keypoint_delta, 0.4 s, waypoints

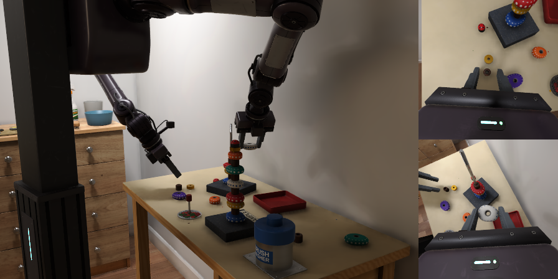R 124 265 1241, -9 82 57, 99 0 15, 46. L -123 386 1360, 54 82 17, 30 0 -95, 40. Base. Camera 1214, 0 20 98, 100 2 0

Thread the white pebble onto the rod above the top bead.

R456444521551501518532501481 L502514502498502500498502500 B500500500
